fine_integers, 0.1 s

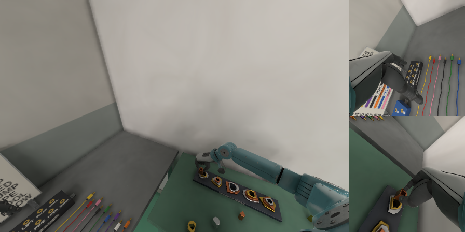R 438 -365 82, 0 -1 -100, 85 53 -1, 10, tips 15 29 124, 15 62 125, 7 45 62. L 409 341 257, 0 0 -100, -100 0 0, 96, tips 15 12 123, 21 -106 124, 4 -106 125. Base. Head -25 30. Camera 108 -38 691, 79 -36 -50, -42 -91 0
43763,-36487,8241,15117,27456,-177,965,1499,2866,12407,1532,6202,12514,691,4459,6241,40865,34106,25704,-22213,22215,-2,9600,1521,1200,12309,2116,-10567,12423,409,-10621,12529,0,0,0,-4349,5228

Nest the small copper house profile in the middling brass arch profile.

43317,-37693,8341,11146,29284,-24,0,1617,4263,12028,1715,4832,12027,690,4462,6232,40851,34119,25695,-22208,22222,1,9600,1521,1200,12309,2116,-10567,12423,410,-10621,12529,-7,7,-2,-4327,5246
